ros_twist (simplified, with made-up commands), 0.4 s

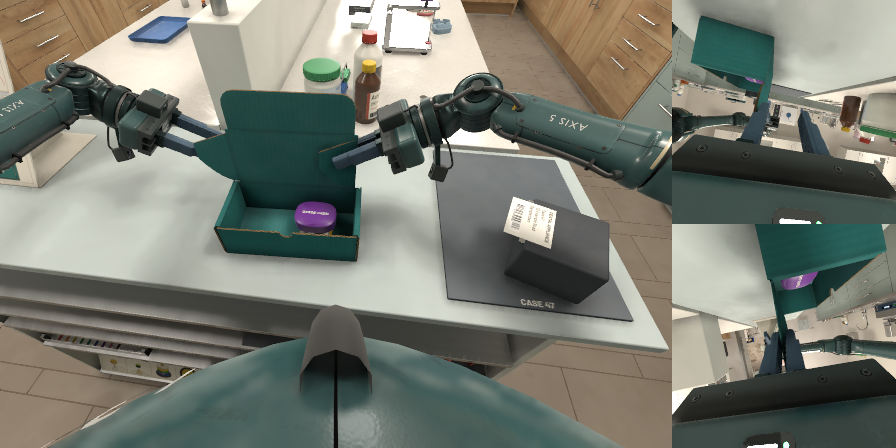R 511 -9 1036, 0 89 -45, -100 0 0, 7. L 567 222 1021, -6 -89 -44, 100 -7 0, 42. Base. Head 0 50. Camera 107 0 1351, 64 0 -77, 0 -100 0

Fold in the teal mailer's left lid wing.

right_twist: {linear: {x: 0.000, y: 0.000, z: 0.000}, angular: {x: 0.00, y: 0.00, z: 0.00}}
right_gripper: {position: 0.008}
left_twist: {linear: {x: -0.095, y: -0.018, z: 0.001}, angular: {x: 0.00, y: 0.00, z: -0.01}}
left_gripper: {position: 0.042}
cmd_vel: {linear: {x: 0.000, y: 0.000}, angular: {z: 0.000}}
head: {pan: 0.00, tilt: 0.00}
